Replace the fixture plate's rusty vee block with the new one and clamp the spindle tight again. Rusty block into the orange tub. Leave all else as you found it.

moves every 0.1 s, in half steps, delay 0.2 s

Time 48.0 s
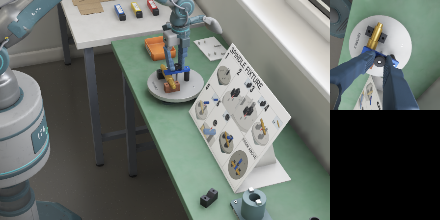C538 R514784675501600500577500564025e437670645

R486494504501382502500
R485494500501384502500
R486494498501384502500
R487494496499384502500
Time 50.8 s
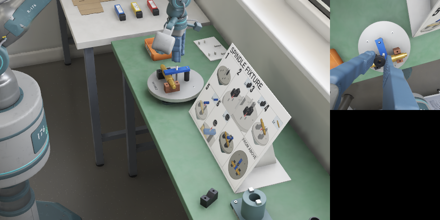C538 R511775674500600500457500410025e433665643

R501520532501578498500
R501520532502578501500
R501520532502578501500
R502520530501578498500
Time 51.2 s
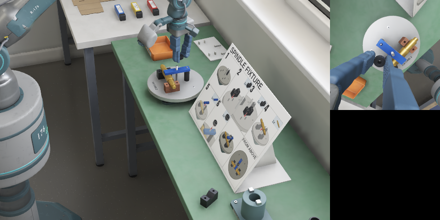C538 R512780680500600500418500443025e435668646

R502520530501578498500
R501522532502578499500
R502526530502576499500
R500540521502558501500
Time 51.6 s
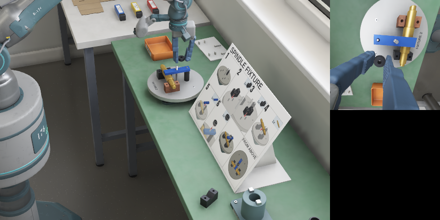C538 R513785687500600500400500500025e437673650

R499552512502534501500
R498546506501516498500
R498528501
R498514499
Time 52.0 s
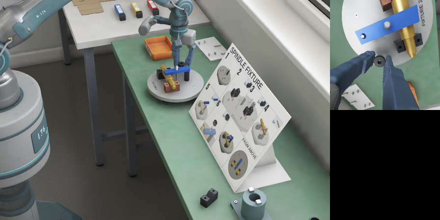C538 R513796692500600500407500537025e440681655

R497508497
R499502498
hold
hold
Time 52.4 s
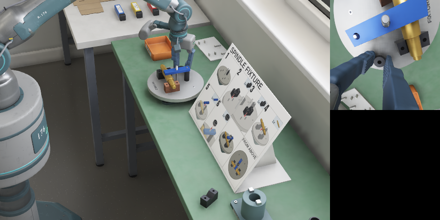C538 R513799692501600500407501537025e441682655

hold
hold
hold
R496496499
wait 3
R498496499500500500510
hold
hold
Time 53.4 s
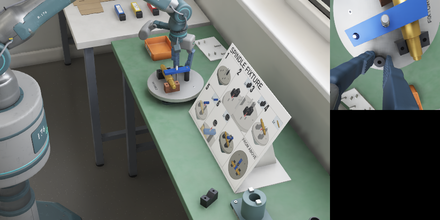C538 R513799692501600500407501537025e441682655

hold
R497496497
R494492498
R494480500
